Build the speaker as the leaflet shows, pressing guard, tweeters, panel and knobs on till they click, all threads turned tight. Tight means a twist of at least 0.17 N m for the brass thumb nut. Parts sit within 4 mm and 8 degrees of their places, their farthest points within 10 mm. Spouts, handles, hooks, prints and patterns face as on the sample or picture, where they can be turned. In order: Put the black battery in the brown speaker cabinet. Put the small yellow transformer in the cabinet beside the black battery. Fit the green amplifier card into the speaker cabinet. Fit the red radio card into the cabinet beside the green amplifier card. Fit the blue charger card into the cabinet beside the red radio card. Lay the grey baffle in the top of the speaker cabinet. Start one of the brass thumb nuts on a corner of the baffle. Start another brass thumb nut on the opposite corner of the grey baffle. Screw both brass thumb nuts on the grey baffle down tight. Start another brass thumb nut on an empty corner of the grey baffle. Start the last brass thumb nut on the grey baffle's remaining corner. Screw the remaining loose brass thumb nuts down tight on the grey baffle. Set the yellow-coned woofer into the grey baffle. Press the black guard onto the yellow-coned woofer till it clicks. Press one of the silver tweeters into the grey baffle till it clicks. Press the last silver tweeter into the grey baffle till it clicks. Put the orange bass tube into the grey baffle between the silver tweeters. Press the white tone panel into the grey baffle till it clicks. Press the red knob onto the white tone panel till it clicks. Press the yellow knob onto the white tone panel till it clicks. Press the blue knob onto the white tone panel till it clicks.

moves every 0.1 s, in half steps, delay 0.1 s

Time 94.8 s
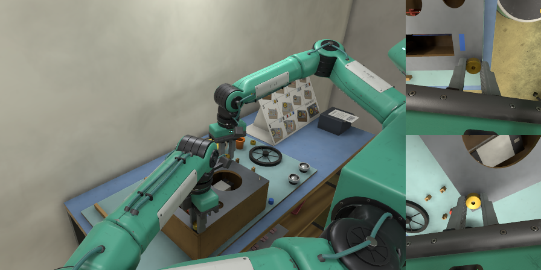C531 R518647456501600500405500469023e600573496 L494646384499600500540501408023e460592298

R502500500500584502500 L502502500500606500500
R502500500500584500500e498482492 L502502500500606500500
R502500500500582500500 L502502500500606500500
R502500500502582502500 L502502500500606500500e498500500
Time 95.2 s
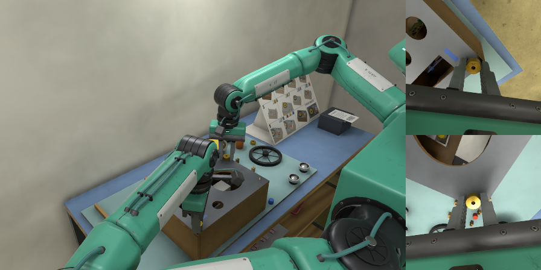C531 R518647456500600500405500530023e599569495 L494646384499600500464499407023e460593298

R502500500500582500500 L502502500500606500500
R502500500500584500500 L502502500500608500500
R502500500502582500500 L502502500500606500500
R502500500500582500500e496478486 L502502500500604500500e500502500
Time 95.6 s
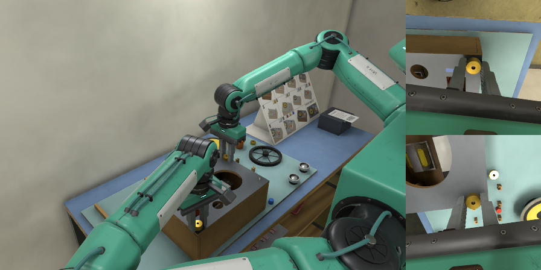C531 R518647456500600500439501579023e599565493 L494646384499600500409499458023e459594298

R502500500500582500500 L502502498500606500500
R502500500502582500500 L502502498500606500500
R502500500502582500500 L502502498500606500500
R502500500500582500500e494476482 L502502498500604500500e500502502
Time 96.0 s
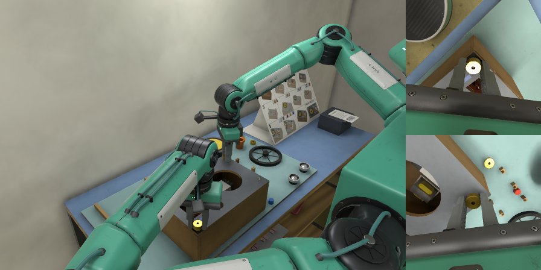C531 R518647456500600500495500600023e599560490 L494646384498600500406498533023e459595298

R502500500500582500500 L502502498500606500500
R502500502502582500500 L502502498500606500500
R502500502500584500500 L502502498500606500500
R502500502500584500500 L502502500500606500500e498504500
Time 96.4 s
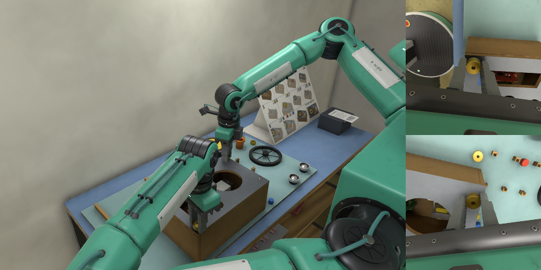C531 R518647456500600499553501585023e598554486 L494646384498600500455499589023e459596298

R502500502502582500500 L500502500498608500500
R502500502500582500500 L500502500500606500500
R500500500500584500500 L500502500500606500500e500502498
R500500500500582500500e488472466 L500502500498606500500
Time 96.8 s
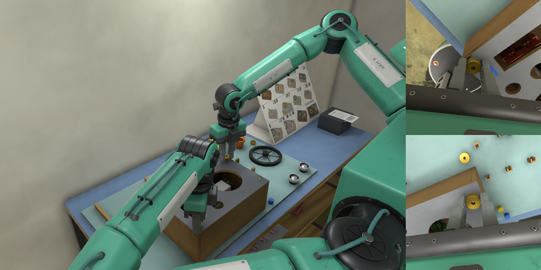C531 R518647456500600500592500539023e597549481 L494646384498600500530500596023e459596298

R502500500500582500500e490480474 L500502500500608500500
R502500502500582500500e494494492 L500502500500606500500
R502500502500582500500e498508506 L500502500498604502500
R502500502500580500500e496506502 L502502500500602502500
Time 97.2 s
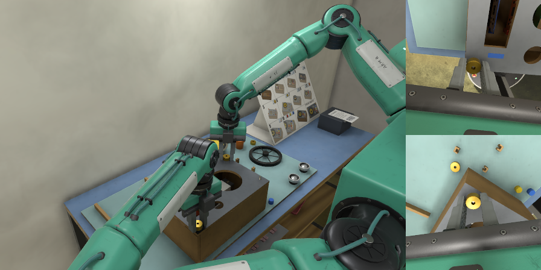C531 R518647456500600500598500479023e596546478 L494646384498600500588501547023e459596298

R502500502500570500500 L502502500500590500500
R502500502500556500500 L502502500498572500500
R502500502500534500500 L502502500500544502500
hold
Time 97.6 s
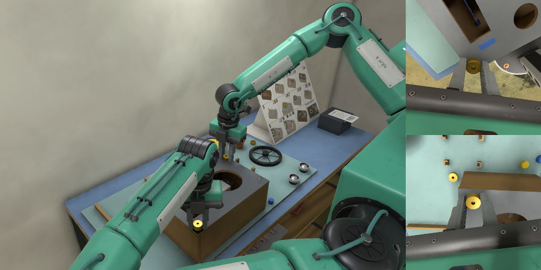C531 R518647456500600500581500442023e595544476 L494646384498600500600502498023e459597298

hold
hold
R502500502500500500510 L502502500498502500510
R502500502500500500508 L502502500500502500508
R502500500 L502502500500500502500
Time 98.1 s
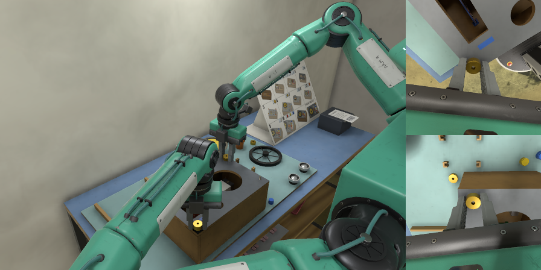C531 R518647457500600500580500441033e595544476 L494646384499600500600501496033e459598298

L502498500
R504496498500484500500 L504496500500484500500
R504498500500458500500 L504496500500458500500
R502500500500432500500 L502498500500430500500
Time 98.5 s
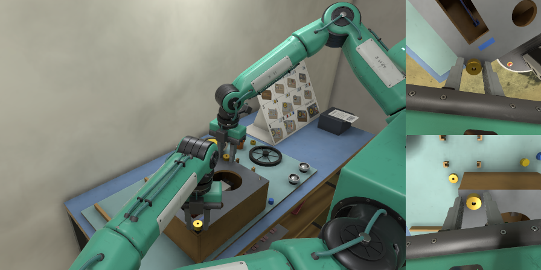C531 R518647456500600500585500448031e596545477 L494646384498600500600502504031e459597299

R502500500500410500500 L502498500500408500500e502494504
R502498500500400500500 L502498500500396500500
R504498500500398500500 L504498500500392500500
R504498500500398502500 L502498500500392500500
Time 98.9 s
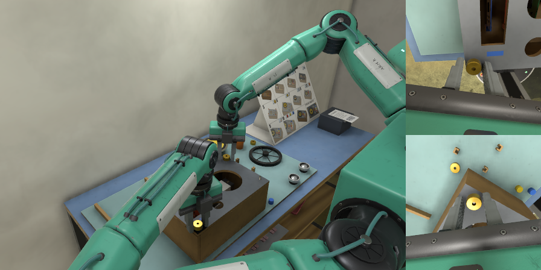C531 R517647456500600500599500511031e598553484 L494646384499600500575501566031e459597298

R504500500500398500500e502532526 L502498500500394502500e500492502
R504500500500396500500 L502498500498392502500
R502498500500396500500 L504498500500392500500
R502500500500398500500 L504498500500394500500
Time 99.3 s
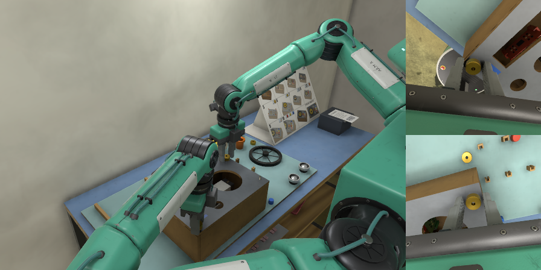C531 R518647456500600500565500576031e599559490 L494646384498600499506501600031e459596298

R502498500500396500500e500530518 L502498498500392500500e502494500
R504498500500398500500 L502498500500394500500
R504498500500398500500 L504498500500394500500
R504500500500398500500 L504498500500394500500
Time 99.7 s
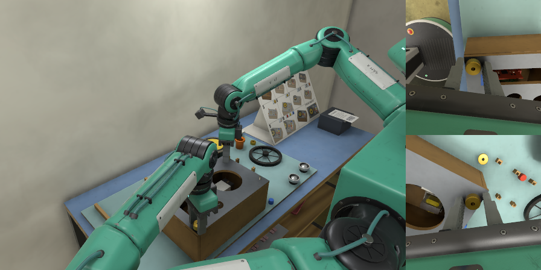C531 R518647456500600500494500600031e599565493 L494646384499600500433499574031e459595298

R502498500498398500500e500526510 L502498500500394500500e500494502
R502500500500396500500 L502498500500392500500
R502498498500396500500 L502498500500392500500
R504498498500398500500 L504498500500392500500e500494504
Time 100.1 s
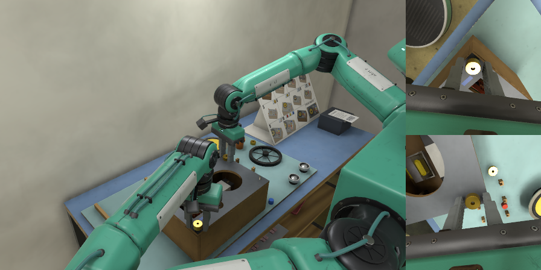C531 R518647456500600500427500568031e599571496 L494646384499600500400499505031e459595298

R502498500500398500500 L504498500500392500500
R504500500500398500500 L504498500500394500500
R502500500500396500500e500520506 L502498500500392500500
R502498500500396500500 L502498500500392500500e502492506
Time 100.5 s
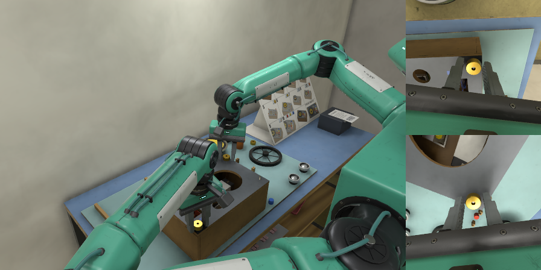C531 R518647456500600500400500500031e600575498 L494646384499600500426499433031e460594298

R502498500500396500500 L502498500500392500500
R504498500500398500500 L502498500500394500500
R504498500500398500500 L502498500500394500500
R502498500500396500500e498516504 L504498500500392500500e500492504
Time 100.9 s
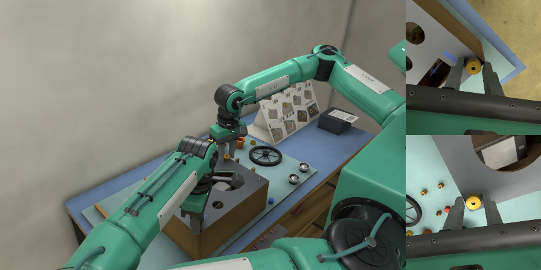C531 R518647456500600500428500431031e600580499 L494646384499600500496500400031e460593298

R502500500500396498500 L504498500500392500500
R504498500500404500500 L504496500500402500500
R504498500500420500500 L502498498500416500500
hold
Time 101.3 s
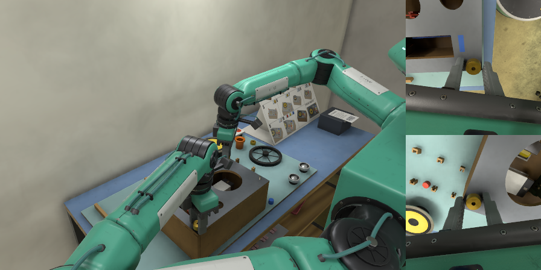C531 R518647456500600500491500400031e600583500 L494646384499600500564501424031e460592298

R502500498500516500500e496494496 L502498500500514500500
R502498498500564500469 L504498500500564500469e500496506
R502498500500592500500 L504498500500592500500
R502498502500604502500 L504498500500604502500
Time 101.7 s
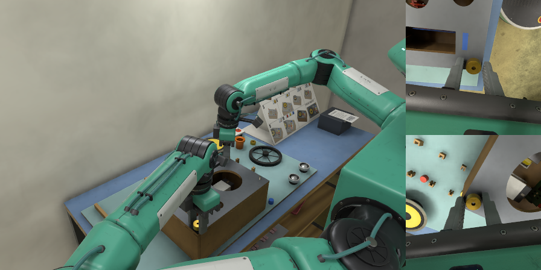C531 R518647456500600500473500404023e600581499 L494646384499600500550501413024e460592298

R502498502500608500500 L502498500500608500500
R502498502500608500500e498482494 L502498500500608500500e500502502
R502498502502608502500 L502498500500608502500
R502498502502608500500 L502498500500610500500
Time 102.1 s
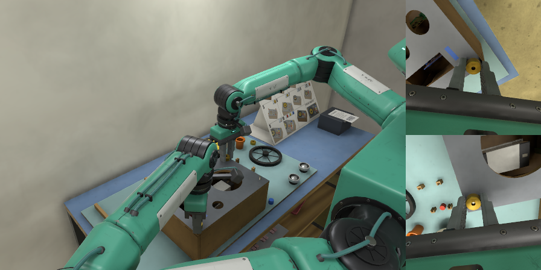C531 R518647456500600500412500452023e600577498 L494646384499600500474500404023e460593298

R502498502500606500500e498480492 L502498500500606500500
R502498502502608500500 L502498500500608500500
R504498502502610500500 L502498500500608500500e500498504
R504498502502608500500 L502498500500608500500
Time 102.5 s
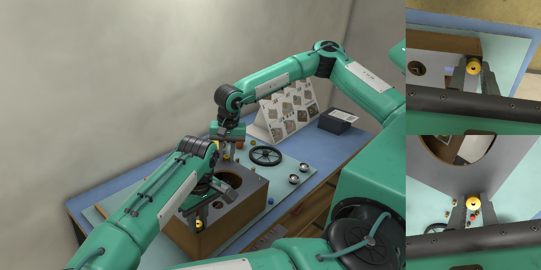C531 R518647456500600500404500528023e600573497 L494646384499600500413499451023e459594298

R504498502502608500500 L502498500500608500500
R504498502500608500500e496474488 L502498500500608500500
R504498502500606500500 L502498500500606500500
R504498500502608500500 L502498500500608500500
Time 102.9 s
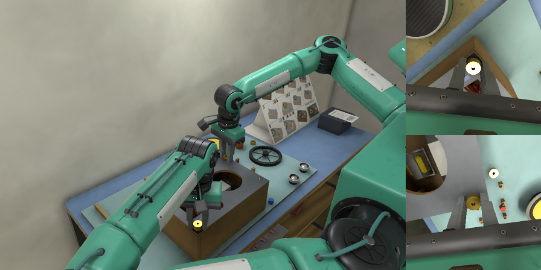C531 R518647456500600500453500588023e599567494 L494646384499600500404499528023e459595298

R504498500500608500500 L502498500500608500500e500500502
R504498500500608500500 L502498500500608500500
R504496500500606500500e494468480 L502498500500608500500
R504496500500606500500 L502498500500606500500
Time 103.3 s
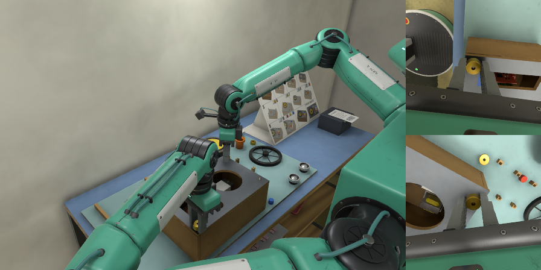C531 R518647456500600500529500596023e599562491 L494646384498600500452499588023e459595298

R504496500500608500500 L502498500500608500500
R504496500500606500500 L502498500500606500500e500504504
R504496500500606500500 L502498500500606500500
R502496500500608500500e490464470 L502498500500608500500
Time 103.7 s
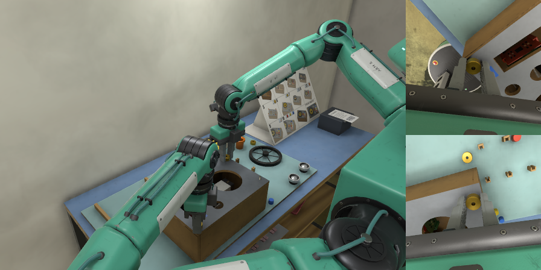C531 R518648456500600500589500546023e598555487 L494646384498600500529500596023e459596298

R502496500500606500500 L502498500498608500500
R502496500500610500500 L502498500498610500500e498498504
R502496500500608500500 L502498500500608500500
R502496500500598500500 L502498500498598500500
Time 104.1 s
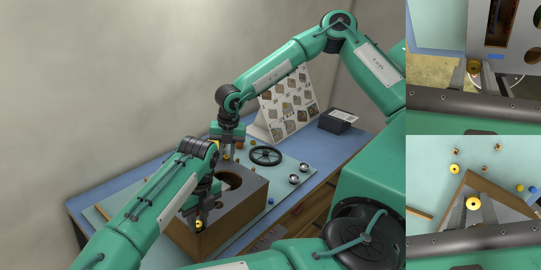C531 R518648456500600500595500469023e596547479 L494646384498600500588501547023e459597298

R502496500500584500500 L502498500498584500500
R502496500500558502500 L502498500500558500500
R502496500500528502500 L502498500500528500500
hold
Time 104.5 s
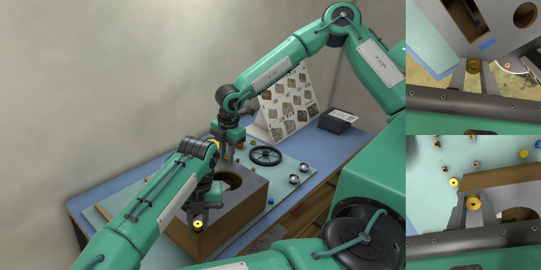C531 R518648456500600500566500425023e595543475 L494646384499600500600501496023e459598298

hold
R502496500500498500510 L502498500500498500510
R502496500500498500508 L502498500500498500508
R502496500500500502500
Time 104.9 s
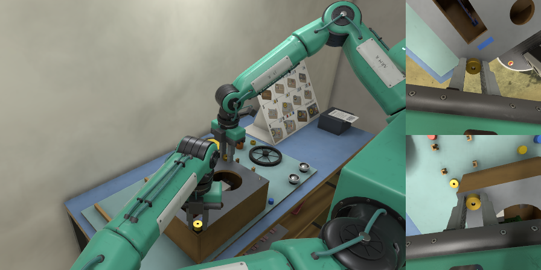C531 R518648456501600500566500425032e595543475 L494646384499600500600501495032e459598298

hold
R504500500500496500500 L504498500500496502500
R502500500500472500500 L504498500500472502500
R502498500500442500500 L504498500500444500500e500494502
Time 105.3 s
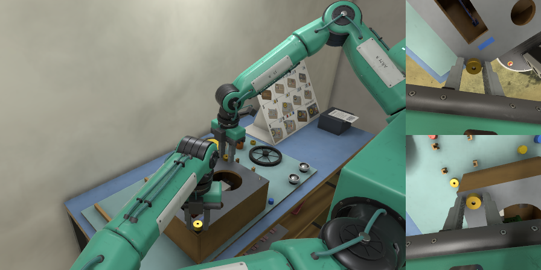C531 R518647456500600500568500427031e595544476 L494646384498600500600502498031e459598299

R504498500500416500500 L502498500500418500500
R504500500500402500500 L502498500500400500500
R504500500500394500500 L504498500500392500500e500494502
R502498500500392500500 L504498500500392500500
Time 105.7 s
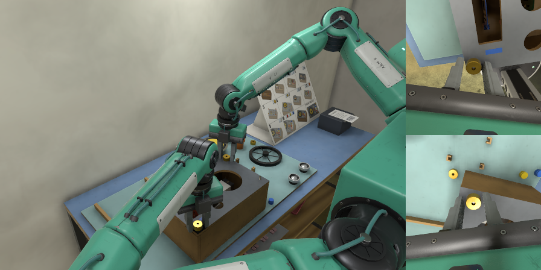C531 R518647456500600500598500481031e597551483 L494646384498600500581501558031e459597298

R502498500500394500500 L502498500500394500500
R504500500500394500500e504534524 L502498498500392500500
R504500500500394500500 L502498500500392500500
R504498498500394500500 L504498500498394500500e498492502
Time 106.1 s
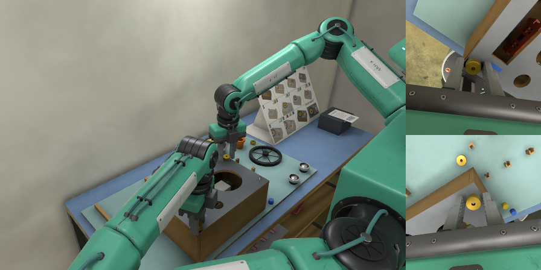C531 R518648456500600500583500556031e598558489 L494646384499600500516500599031e459597298

R502498500500392500500 L504498500498392500500
R502498500500392500500 L502498500500392502500
R502500500500394500500e502530516 L502498500500394502500
R502498500500392500500 L502498500500392500500e500494500
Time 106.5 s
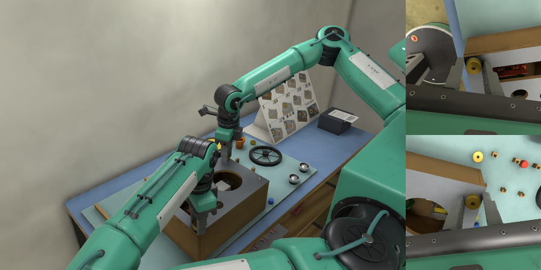C531 R518647456500600500518500598031e599564493 L494646384498600500442499581031e459595298

R504498500500392500500 L504498500500392500500
R504498500498394500500 L502498500500392500500
R504500500498392500500e500528512 L502498500500392500500
R502500500500394500500 L502498500500394500500
